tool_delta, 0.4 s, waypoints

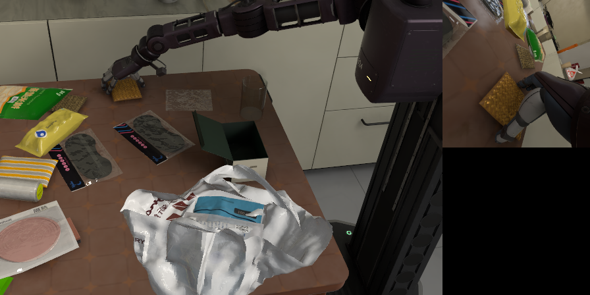R -234 927 1321, -9 96 28, -95 0 -32, 81, tips 12 -16 100, 17 88 104, 3 95 102, -11 95 99, -23 90 84. Base. Camera 1720, 4 65 76, 100 -6 0

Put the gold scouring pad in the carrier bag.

R500500500500500500480t500515505i501480501m500479503r500479503l500484506 B500500500
